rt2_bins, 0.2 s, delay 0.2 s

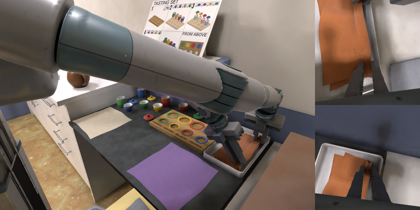R 850 -194 811, 32 17 -93, 40 -92 -3, 18. L 676 -245 809, 38 -34 -86, 27 -85 45, 18. Base. Camera 183 -604 1331, 36 81 -45, 90 -43 -4

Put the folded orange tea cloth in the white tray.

0 129 127 131 128 128 128 220 129 127 130 128 128 128 218 128 128 128
